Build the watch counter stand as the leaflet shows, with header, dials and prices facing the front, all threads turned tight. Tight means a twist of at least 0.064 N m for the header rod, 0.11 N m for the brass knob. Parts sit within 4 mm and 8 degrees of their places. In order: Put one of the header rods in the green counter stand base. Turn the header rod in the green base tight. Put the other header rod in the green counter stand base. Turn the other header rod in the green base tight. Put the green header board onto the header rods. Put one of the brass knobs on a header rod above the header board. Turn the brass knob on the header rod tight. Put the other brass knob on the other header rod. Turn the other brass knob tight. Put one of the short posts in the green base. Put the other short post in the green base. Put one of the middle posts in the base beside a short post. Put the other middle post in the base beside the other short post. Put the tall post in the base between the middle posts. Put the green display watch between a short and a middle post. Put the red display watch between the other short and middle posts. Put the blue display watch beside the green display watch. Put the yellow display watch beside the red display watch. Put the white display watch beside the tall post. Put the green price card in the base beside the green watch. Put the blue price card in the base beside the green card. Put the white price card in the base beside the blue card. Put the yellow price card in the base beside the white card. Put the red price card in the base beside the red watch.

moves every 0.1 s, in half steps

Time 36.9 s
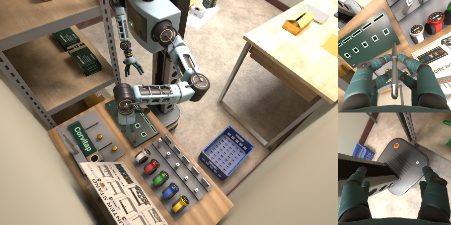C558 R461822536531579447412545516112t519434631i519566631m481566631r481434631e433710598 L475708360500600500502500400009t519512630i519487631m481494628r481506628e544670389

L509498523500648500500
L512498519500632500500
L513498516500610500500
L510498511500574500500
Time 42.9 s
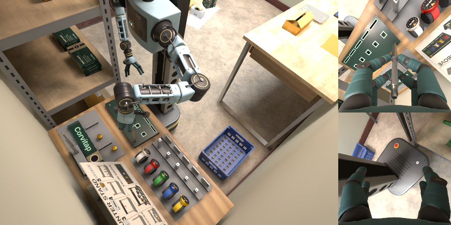C558 R461822536531579447412545516112t519434631i519566631m481566631r481434631e433710598 L475708362500600500474500404009t518513630i519487630m481494628r481505628e544671389

L513500522500648500500
L514498518500632500500
L515498514500610500500
L510498509500574500500
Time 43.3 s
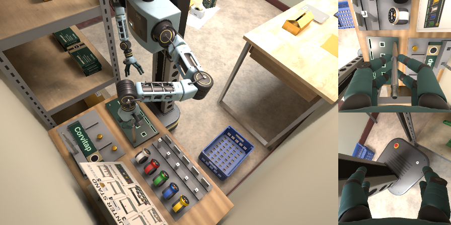C558 R461822536531579447412545516112t519434631i519566631m481566631r481434631e433710598 L477708364500600500417500444009t518513630i519487630m481494628r481505628e547669390

hold
hold
hold
hold
hold
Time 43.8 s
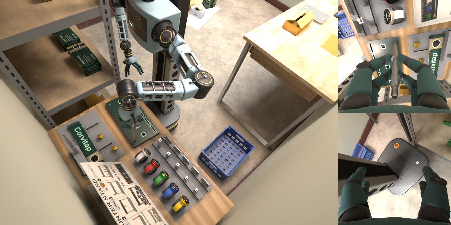C558 R461822536531579447412545516112t519434631i519566631m481566631r481434631e433710598 L478708365500600500411500453009t518513630i519487630m481494628r481505628e548668390

L499498498500472500500t500496498i500508497m500504498r500496498
L495498495500440500500t500499500i500499500m500499500r500499500
L490500489500402502500t500502500i500498500m500498500r500502500
L487500484500374502500t500504500i500496500m500496500r500504500
